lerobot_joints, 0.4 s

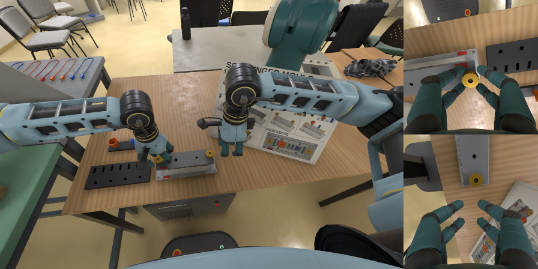R joints 85 46 -82 123 -90 96 -98, 375 -124 132, -1 0 -100, 100 -8 -1, 23, tips 19 -20 131, 19 20 131, -19 19 131, -19 -20 131. L joints 93 39 -99 118 -91 83 158, 391 99 81, 0 1 -100, 18 98 1, 20, tips 19 18 132, 19 -18 131, -19 -18 131, -19 18 131. Torso joints 596. Base. Camera 127 -10 539, 60 -8 -79, -13 -99 0
{"right_j1.pos": 85.4, "right_j2.pos": 45.7, "right_j3.pos": -81.6, "right_j4.pos": 123.4, "right_j5.pos": -89.6, "right_j6.pos": 96.2, "right_j7.pos": -97.9, "right_grip.pos": 21, "right_thumb_x.pos": 18.7, "right_thumb_y.pos": -19.7, "right_thumb_z.pos": 131.2, "right_index_x.pos": 18.6, "right_index_y.pos": 19.7, "right_index_z.pos": 131.4, "right_middle_x.pos": -18.6, "right_middle_y.pos": 19.3, "right_middle_z.pos": 131.2, "right_ring_x.pos": -18.6, "right_ring_y.pos": -19.6, "right_ring_z.pos": 131.3, "left_j1.pos": 93.2, "left_j2.pos": 39.0, "left_j3.pos": -99.2, "left_j4.pos": 117.6, "left_j5.pos": -91.4, "left_j6.pos": 83.0, "left_j7.pos": 158.4, "left_grip.pos": 18, "left_thumb_x.pos": 19.1, "left_thumb_y.pos": 17.9, "left_thumb_z.pos": 131.6, "left_index_x.pos": 18.6, "left_index_y.pos": -18.3, "left_index_z.pos": 131.2, "left_middle_x.pos": -18.6, "left_middle_y.pos": -17.9, "left_middle_z.pos": 131.3, "left_ring_x.pos": -18.6, "left_ring_y.pos": 17.8, "left_ring_z.pos": 131.0, "t1.pos": 596.4, "forward.pos": 0.0, "left.pos": 0.0, "turn_left.pos": 0.0}

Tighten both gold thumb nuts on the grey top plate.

{"right_j1.pos": 84.5, "right_j2.pos": 37.4, "right_j3.pos": -83.9, "right_j4.pos": 117.6, "right_j5.pos": -92.5, "right_j6.pos": 94.5, "right_j7.pos": -140.7, "right_grip.pos": 21, "right_thumb_x.pos": 18.7, "right_thumb_y.pos": -19.1, "right_thumb_z.pos": 131.5, "right_index_x.pos": 18.6, "right_index_y.pos": 19.9, "right_index_z.pos": 131.5, "right_middle_x.pos": -18.6, "right_middle_y.pos": 19.6, "right_middle_z.pos": 131.8, "right_ring_x.pos": -18.6, "right_ring_y.pos": -19.5, "right_ring_z.pos": 131.4, "left_j1.pos": 93.3, "left_j2.pos": 39.1, "left_j3.pos": -99.1, "left_j4.pos": 117.7, "left_j5.pos": -91.3, "left_j6.pos": 83.0, "left_j7.pos": 158.3, "left_grip.pos": 18, "left_thumb_x.pos": 19.1, "left_thumb_y.pos": 17.8, "left_thumb_z.pos": 131.7, "left_index_x.pos": 18.6, "left_index_y.pos": -18.2, "left_index_z.pos": 131.2, "left_middle_x.pos": -18.6, "left_middle_y.pos": -17.6, "left_middle_z.pos": 131.2, "left_ring_x.pos": -18.6, "left_ring_y.pos": 17.8, "left_ring_z.pos": 131.1, "t1.pos": 596.0, "forward.pos": 0.0, "left.pos": 0.1, "turn_left.pos": 0.0}
